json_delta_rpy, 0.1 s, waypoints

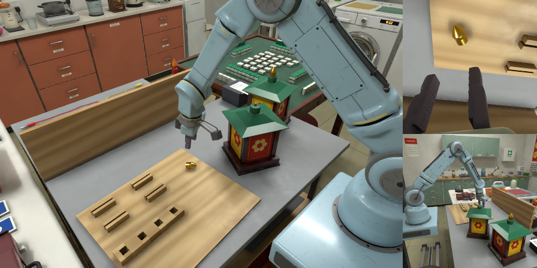R 558 135 129, 11 6 -99, -46 89 0, 38. Base. Camera 32 543 665, 60 -53 -60, -67 -74 -2

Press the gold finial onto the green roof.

{"arm": {"position": {"x": 1.2, "y": 1.9, "z": -53.7}, "rotation": {"roll": 0.7, "pitch": -1.3, "yaw": 2.7}}, "base": {"forward": 0.0, "left": 0.3, "turn_left": 0.0}}
